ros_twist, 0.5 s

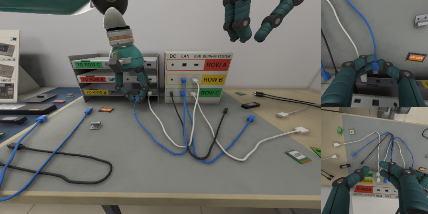R 416 -156 223, 9 1 -100, -15 99 -1, 23, tips 0 -21 145, 12 19 147, -12 19 147. L 512 77 58, 10 -11 -99, 11 99 -10, 7, tips 0 16 145, 12 -6 146, -12 -11 146. Base. Head 0 29. Camera 194 0 196, 88 0 -48, 0 -100 0

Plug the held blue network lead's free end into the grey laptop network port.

right_twist: {linear: {x: 0.000, y: 0.000, z: 0.000}, angular: {x: 0.00, y: 0.00, z: 0.00}}
right_gripper: {position: 0.023}
right_thumb: {thumb_x: 0.000, thumb_y: 0.000, thumb_z: 0.000}
right_index: {index_x: 0.000, index_y: 0.000, index_z: 0.000}
right_middle: {middle_x: 0.000, middle_y: 0.000, middle_z: 0.000}
left_twist: {linear: {x: 0.052, y: 0.007, z: -0.002}, angular: {x: -0.02, y: 0.04, z: 0.02}}
left_gripper: {position: 0.000}
left_thumb: {thumb_x: 0.000, thumb_y: 0.000, thumb_z: 0.000}
left_index: {index_x: 0.000, index_y: 0.000, index_z: 0.000}
left_middle: {middle_x: 0.000, middle_y: 0.000, middle_z: 0.000}
cmd_vel: {linear: {x: 0.000, y: 0.000}, angular: {z: 0.000}}
head: {pan: 0.00, tilt: 0.00}
